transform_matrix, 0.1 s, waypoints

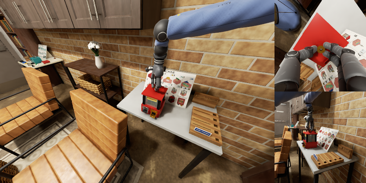R 699 -110 208, 3 1 -100, 99 17 3, 16, tips 0 -20 176, 15 18 177, -15 19 177. Base. Head 4 37. Camera 129 -21 587, 80 7 -60, 7 -100 -2
matrix: -0.166 0.986 0.027 0.699 0.986 0.166 0.007 -0.110 0.003 0.028 -1.000 0.208; gripper: 0.016; thumb: 0.000 -0.020 0.176; index: 0.015 0.018 0.177; middle: -0.015 0.019 0.177
base: 0.000 0.000 0.000
head: 0.071 0.648

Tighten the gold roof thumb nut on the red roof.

matrix: -0.174 0.984 0.027 0.700 0.985 0.174 0.004 -0.111 -0.001 0.027 -1.000 0.209; gripper: 0.023; thumb: 0.000 -0.024 0.177; index: 0.015 0.023 0.177; middle: -0.015 0.023 0.178
head: 0.067 0.650
